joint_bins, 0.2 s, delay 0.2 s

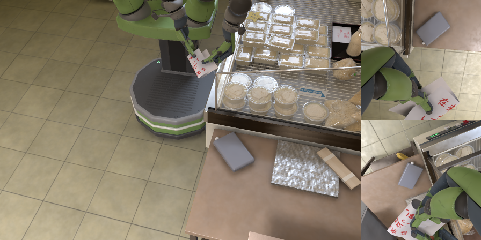R joints -18 63 64 63 111 -69 42, 654 300 1172, 70 60 -38, -45 -4 -89, 0, tips 17 36 146, 16 50 145, 6 34 75. L joints 28 18 23 79 -9 72 117, 670 356 1157, 48 -70 -53, 30 -44 85, 0, tips 16 -29 147, 15 -46 143, 6 -35 73. Torso joints 432. Camera 1735 566 2183, -59 -19 -79, -23 97 -6

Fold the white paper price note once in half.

128 127 126 132 124 132 133 0 128 128 128 128 128 128 128 128 128 128 128 128 128 128 128 128 6 128 128 128 128 128 128 128 128 130 128
